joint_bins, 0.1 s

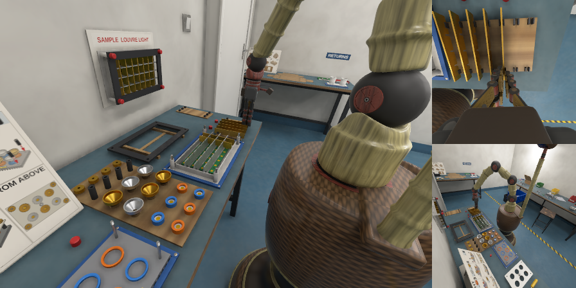R joints 38 13 40 93 1 34 -53, 439 -321 38, 0 1 -100, 24 -97 -1, 2. Torso joints 136. Base. Camera 149 530 412, 41 -76 -50, -86 -50 7

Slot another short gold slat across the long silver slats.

128 127 128 128 128 129 128 0 128 128 128 128
